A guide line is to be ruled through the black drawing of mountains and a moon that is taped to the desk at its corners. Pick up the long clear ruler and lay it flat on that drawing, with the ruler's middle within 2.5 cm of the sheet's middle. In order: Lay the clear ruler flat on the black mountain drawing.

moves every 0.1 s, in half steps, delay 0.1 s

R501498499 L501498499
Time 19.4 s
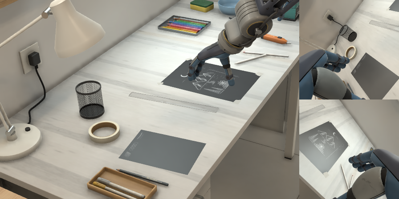C531 R603659613500600500416500554081t513490603i518589604m503590605r489590602e650558546 L529658527500600500584500446080t513510603i518411604m503411605r489410602e605558484

Lm500501500
Li498500500m500516499r500509501
Li496500500m500537488r500536496
Li496500500m501548468r502554473
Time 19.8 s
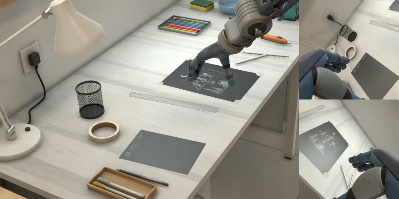C531 R603659613500600500416500554081t513490603i518589604m503590605r489590602e649558546 L529658527500600500584500446080t513510603i517411604m503419605r489415603e605558484

Li497500500m502537463r502546457
Lm502518471r502523461
Lm501505487
Lm500502494r500501493
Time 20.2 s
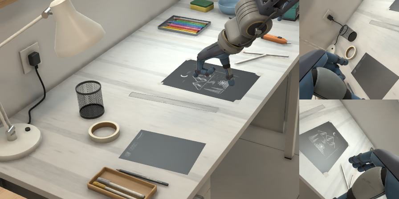C531 R603659613500600500416500554081t513490603i518589604m503590605r489590602e649558546 L529658527500600500584500446060t513510603i513411604m505463568r491467562e605558484

Lt500499500i500501500m500500496r500499495
L501506510500504500500t500492501i499509500
L499516530500512500500t500488496i500512495
L493526547501520499500t500485490i500515488
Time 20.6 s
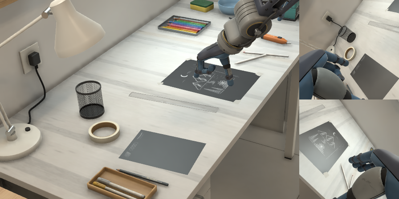C531 R603659613500600500416500554081t513490603i518589604m503590605r489590602e650558546 L529659529500600500583500444053t513506604i513417605m505463563r491466556e604558485

L492534559501526499500t500487487i500512487
L491538567500532497500t500491490i500505494
L491538567501536496500t500492499i501507499m500500499r500500499
L493536564503536497500t500499499i500501499m500500499r500501500
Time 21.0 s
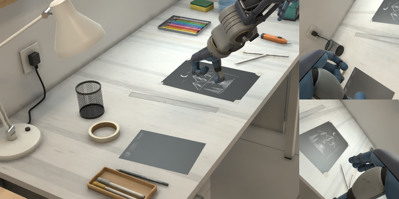C531 R603659613500600500416500554081t513490603i518589604m503590605r489590602e649558546 L527667543502600499569498427031t513491592i513431593m505463563r491466556e590562488

L492534559503536497500t500494499i501507497r500500499
L491532558501536499500t501484495i502515494m500500497r500500498
L491532555501536499500t500501498i500498500m500500501r501500500
L492532554501536496500i499494501m500500501r500500501
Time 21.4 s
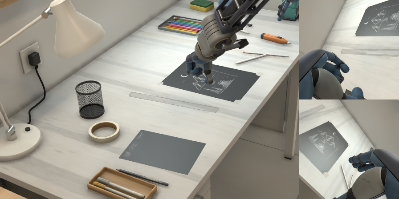C531 R603659613500600500416500554081t513490603i518589604m503590605r489590602e650558546 L524675556504600500546498411015t513481591i514442589m505463561r491466554e575570491

L490534552501536496500
L490534552503536497500r500500501
L490534550503536497500
L489534551501536499500
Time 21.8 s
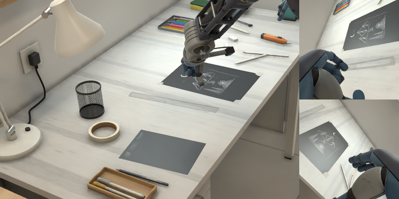C531 R603659613500600500416500554081t513490603i518589604m503590605r489590602e650558546 L522683568507600499519498402028t513489591i513433591m505463562r492466555e563580497

L488536552500534497500
L488538552501536496500
L486538554503536497500e466572551
L482542555501536499500
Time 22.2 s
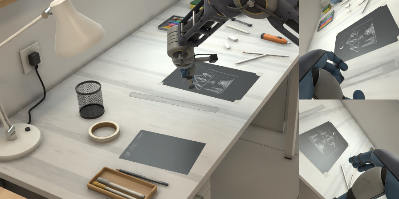C531 R603659613500600500416500554081t513490603i518589604m503590605r489590602e650558546 L519692579510600497491498400028t513489591i513433591m505463562r492466556e553594506

L481546557501536499500
L478548551503532497500
L476544544501526499500
L478538534501520499500
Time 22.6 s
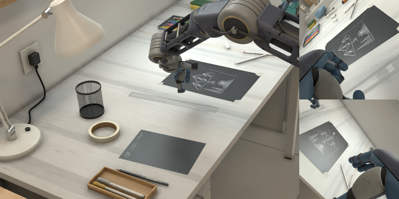C531 R603659613500600500416500554081t513490603i518589604m503590605r489590602e650558546 L514703591511599496466500406028t513489591i513433591m505463562r492466556e547613518

L480532523501516499500
L486522511500510500500
hold
hold
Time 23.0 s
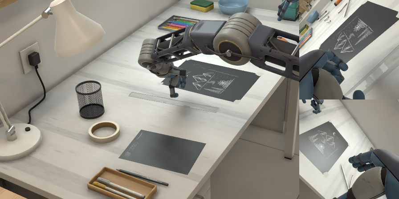C531 R603659613500600500416500554081t513490603i518589604m503590605r489590602e650558546 L510709596511599495456500410028t513489591i513433591m505463562r492466556e545631525

hold
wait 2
L501496499
L503494497
hold
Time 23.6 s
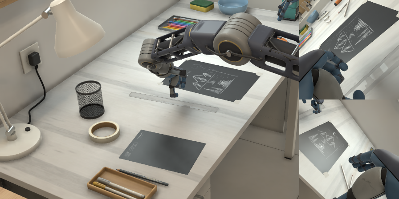C531 R603659613500600500416500554081t513490603i518589604m503590605r489590602e650558546 L510709596511599495457500410028t513489591i513433591m505463562r492466556e545631525

L501498499
hold
L499502501t500497500i500503500
L492514506t500496499i501504499r500500499
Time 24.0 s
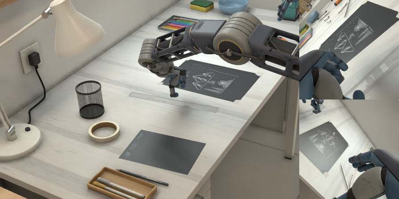C531 R603659613500600500416500554081t513490603i518589604m503590605r489590602e650558546 L510709596511599495457500410028t513489591i513433591m505463562r492466556e545630525

L485526510t501487498i502512497m500500498r500500498
L485534510t500497500i500503500m500501500r500500499
L490534510t500502501i499498501m500500501r500500501
L494530506i499494502m500500501
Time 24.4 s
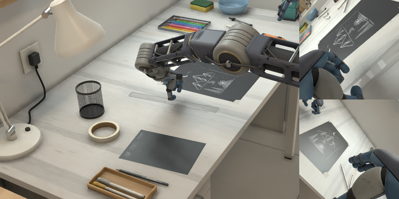C531 R603659613500600500416500554081t513490603i518589604m503590605r489590602e650558546 L507714598511599495457500410016t514481590i514441590m505463561r492466554e545641528

L497524500
L501520499
L503516500
L501514499
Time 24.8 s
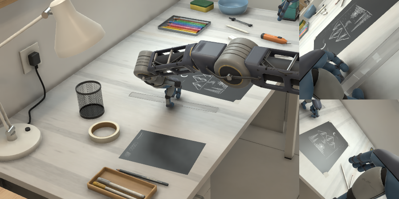C531 R603659613500600500416500554081t513490603i518589604m503590605r489590602e650558546 L506720598511599495457500410024t513486591i513435592m505463562r492466556e546650529

L501514499
hold
hold
L506514497t497499501i499500501
